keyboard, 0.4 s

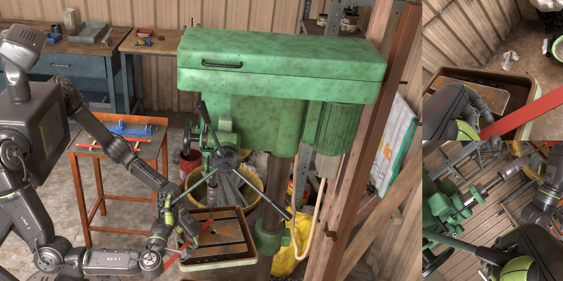R -101 835 967, -8 -77 63, 32 58 75, 0, tips 17 55 119, 25 58 125, 5 39 120, -12 45 119, -27 50 109. L -44 1168 1061, -6 99 -8, -86 -1 52, 8, tips 18 -31 107, 18 -61 108, 7 -45 63, -10 -43 56, -22 -42 51. Base. Camera 1864, 2 54 84, 100 -4 0

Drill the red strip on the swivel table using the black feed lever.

R> a2 r3 j1 L> x8
